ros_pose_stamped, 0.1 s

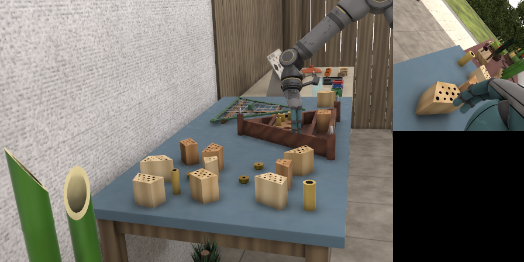R 455 123 117, 0 0 -100, -14 99 0, 56, tips 12 5 105, 20 73 106, 5 73 105. Base. Camera 291 1367 491, 35 -89 -28, -93 -35 -8
pose: {position: {x: 0.4555, y: 0.1233, z: 0.1168}, orientation: {x: -0.069, y: 0.998, z: 0.000, w: 0.001}}
gripper: {position: 0.0558}
thumb: {thumb_x: 0.0124, thumb_y: 0.0048, thumb_z: 0.1046}
index: {index_x: 0.0202, index_y: 0.0733, index_z: 0.1058}
middle: {middle_x: 0.0049, middle_y: 0.0733, middle_z: 0.1050}
base: {forward: 0.0000, left: 0.0000, turn_left: 0.000}

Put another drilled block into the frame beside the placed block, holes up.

pose: {position: {x: 0.4386, y: 0.1731, z: 0.1134}, orientation: {x: -0.316, y: 0.949, z: 0.000, w: 0.001}}
gripper: {position: 0.0560}
thumb: {thumb_x: 0.0125, thumb_y: 0.0055, thumb_z: 0.1046}
index: {index_x: 0.0202, index_y: 0.0735, index_z: 0.1058}
middle: {middle_x: 0.0049, middle_y: 0.0735, middle_z: 0.1050}
base: {forward: -0.0001, left: 0.0001, turn_left: 0.000}
